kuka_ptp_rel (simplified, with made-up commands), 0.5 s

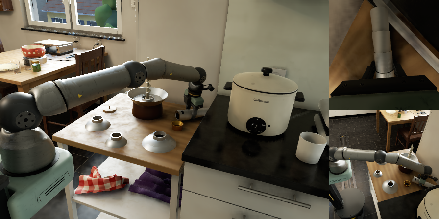R joints 28 77 -1 30 13 68 10, 731 -315 849, 19 13 -97, -65 -73 -22, 48. Torso joints 533. Base. Camera -418 -610 1411, 85 32 -42, 37 -93 4

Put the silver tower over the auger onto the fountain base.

PTP_REL {A1 -0.15, A2 -5.65, A3 0.50, A4 8.33, A5 -0.12, A6 -3.02, A7 -2.52}
GRIP(33.2)
